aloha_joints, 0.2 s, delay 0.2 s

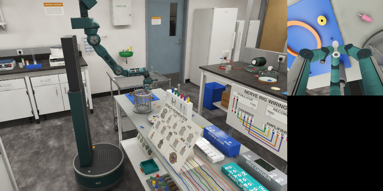R joints -11 28 61 31 -61 128, 563 143 111, 0 0 -100, -58 -81 0, 10, tips 0 -12 151, 12 7 152, -12 7 152. Torso joints 836. Base. Camera 252 -1790 875, 12 92 -38, 99 -14 -2
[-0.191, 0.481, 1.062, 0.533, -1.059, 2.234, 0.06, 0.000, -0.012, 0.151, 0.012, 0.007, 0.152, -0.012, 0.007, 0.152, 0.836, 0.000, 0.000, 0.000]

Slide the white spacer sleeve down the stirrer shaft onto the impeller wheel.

[-0.061, 0.489, 1.322, 0.536, -1.357, 2.262, 0.00, 0.000, 0.000, 0.145, -0.003, -0.001, 0.142, 0.003, -0.002, 0.143, 0.836, 0.000, 0.000, 0.000]
